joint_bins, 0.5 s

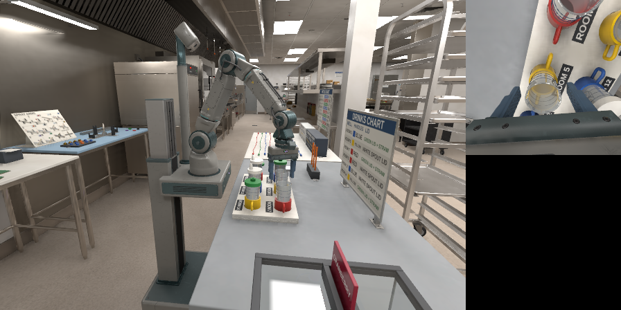R joints 9 19 -23 119 10 45 32, 428 -199 93, 0 0 -100, -94 -33 0, 79. Torso joints 500. Base. Camera 340 -1120 422, -11 96 -26, 99 12 0

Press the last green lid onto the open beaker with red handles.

117 111 125 127 117 145 144 183 128 128 128 128
